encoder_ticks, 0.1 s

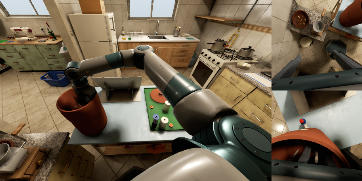R joints 94 14 -96 93 -87 84 135, 594 14 206, 0 0 -100, -83 -56 0, 36. L joints 13 122 9 115 128 -96 25, 366 484 500, 0 0 -100, 0 -100 0, 128. Torso joints 819. Base. Head -31 43. Camera 126 -40 689, 63 -38 -68, -51 -86 0
3112,2205,954,3107,1057,3009,3582,36,2196,3435,2147,3351,3504,958,2337,128,819,0,0,2048,1698,2538

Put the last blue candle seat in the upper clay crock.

3129,2205,962,3106,1074,3021,3580,36,2197,3434,2146,3352,3503,959,2338,128,820,0,0,2048,1698,2538
